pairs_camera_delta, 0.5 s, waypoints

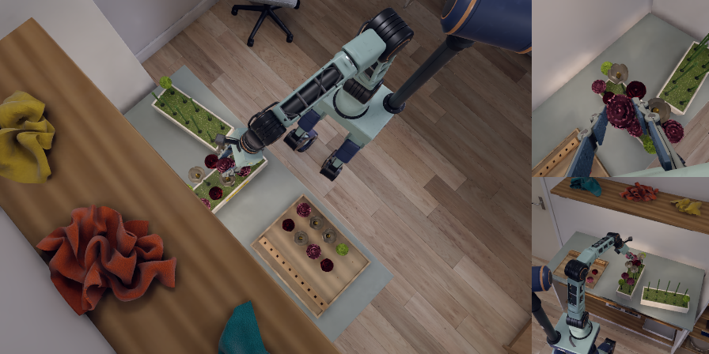R -129 -40 934, -48 28 83, -25 -95 18, 48. Base. Camera 1260, 0 -18 -98

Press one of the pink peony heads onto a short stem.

position x=-105 y=-166 z=+37 rotation rx=+0.5 ry=+2.7 rz=+14.8 grip=-2 | base forward=+0 left=+0 turn_left=+0.0
